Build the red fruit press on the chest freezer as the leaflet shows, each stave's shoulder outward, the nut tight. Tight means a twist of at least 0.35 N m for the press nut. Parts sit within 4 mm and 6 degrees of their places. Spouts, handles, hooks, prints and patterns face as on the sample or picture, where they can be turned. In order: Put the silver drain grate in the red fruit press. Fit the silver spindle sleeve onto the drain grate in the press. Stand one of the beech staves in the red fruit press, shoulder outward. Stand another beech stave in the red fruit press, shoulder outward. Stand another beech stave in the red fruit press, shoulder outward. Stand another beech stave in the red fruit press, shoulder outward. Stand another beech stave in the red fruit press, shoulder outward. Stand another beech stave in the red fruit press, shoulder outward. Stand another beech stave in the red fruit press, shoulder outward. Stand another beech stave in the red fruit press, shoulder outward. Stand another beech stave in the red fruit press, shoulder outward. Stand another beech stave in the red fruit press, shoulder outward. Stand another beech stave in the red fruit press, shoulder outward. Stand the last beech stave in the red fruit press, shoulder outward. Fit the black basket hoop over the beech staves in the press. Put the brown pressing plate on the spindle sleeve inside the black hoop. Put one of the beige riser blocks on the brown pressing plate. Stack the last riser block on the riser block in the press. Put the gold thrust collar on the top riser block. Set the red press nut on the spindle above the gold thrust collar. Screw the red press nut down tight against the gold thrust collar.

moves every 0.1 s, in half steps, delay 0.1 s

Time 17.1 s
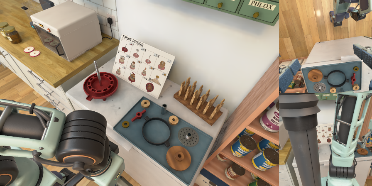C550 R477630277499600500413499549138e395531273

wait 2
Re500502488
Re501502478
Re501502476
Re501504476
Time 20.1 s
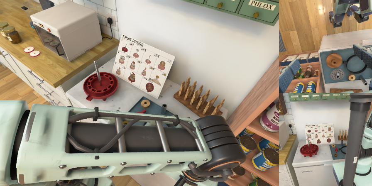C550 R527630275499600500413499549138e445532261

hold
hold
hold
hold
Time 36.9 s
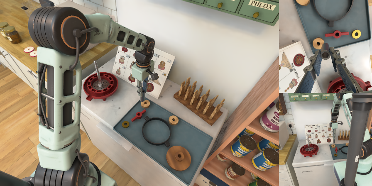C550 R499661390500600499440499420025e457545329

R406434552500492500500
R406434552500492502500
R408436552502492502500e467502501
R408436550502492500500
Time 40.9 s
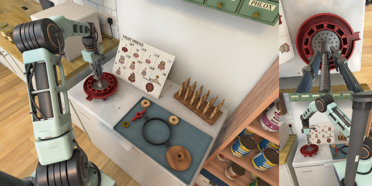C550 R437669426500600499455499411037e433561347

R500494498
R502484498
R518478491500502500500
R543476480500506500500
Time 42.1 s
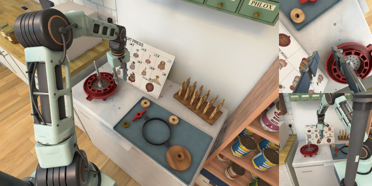C550 R475663409499600501415500447039e445551338

R625496499502556500481
R624498505502558500500
R621498509502556500500
R621496509502556498500e546542534
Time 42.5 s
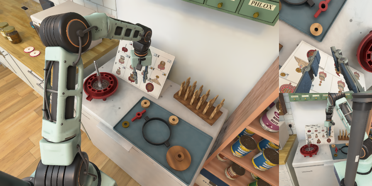C550 R502662408499600503401499488028e455555342

R623496509502556498500e548548534
R621496509502556498500
R623496509502556498500
R621498509502554498500
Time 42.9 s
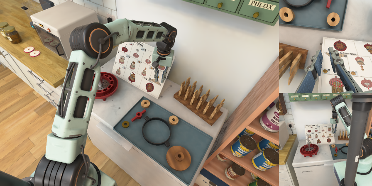C550 R529661410500600504405499531020e468566349

R613498509502552498500
R596498508502546498500
R574498505503534496500
R548498504503522496500
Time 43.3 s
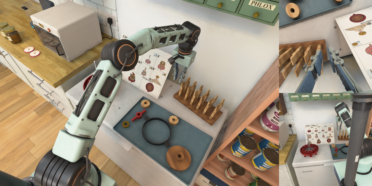C550 R553660411502600504424499565020e485580352

R524498503502512498500
R510498502
hold
hold
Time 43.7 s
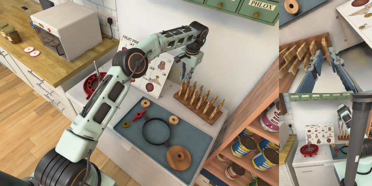C550 R560660412504600504432499573020e491586352

hold
R500512500
R502526500
R502538502
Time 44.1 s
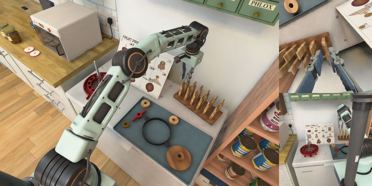C550 R560662412504600505432499573020e491586352

R500540502
R500536500
R500528500
R500516500
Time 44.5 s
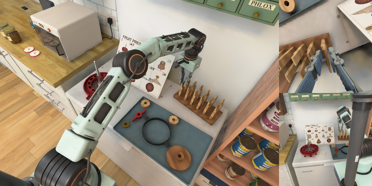C550 R561669412504600505432499573020e491588353

hold
R500498500
R500498500500498500480
hold
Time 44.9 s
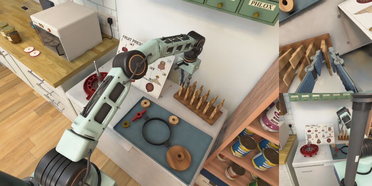C550 R561671412504600505431499573020e491589353

hold
hold
hold
hold
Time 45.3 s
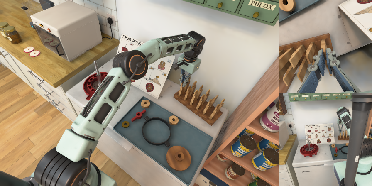C550 R561671412504600505431499572007e491589353

hold
hold
R500486500
R500468500
R496444499
